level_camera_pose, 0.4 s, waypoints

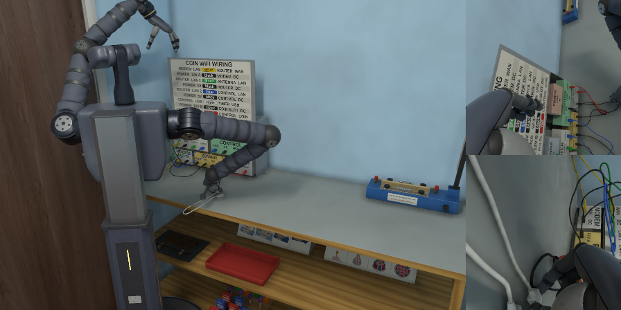R -99 823 1736, 48 71 52, -74 0 68, 2, tips 15 35 124, 16 61 125, 7 44 67, -10 40 59, -21 39 54. L -313 149 1768, -17 97 15, -98 -15 -15, 96, tips 15 12 123, 21 -106 124, 4 -106 125, -13 -107 122, -28 -104 102. Base. Camera 1599, -1 35 94, 100 3 0
R475706684548571552426500568002t500500500i500500500m500500500r500500500l500500500 L422537692483597515402485485096t500500500i500500500m500500500r500500500l500500500 B500500500

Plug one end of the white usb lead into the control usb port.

R473702683547571553425500566000t502513496i501489497m500500497r500501498l500501498
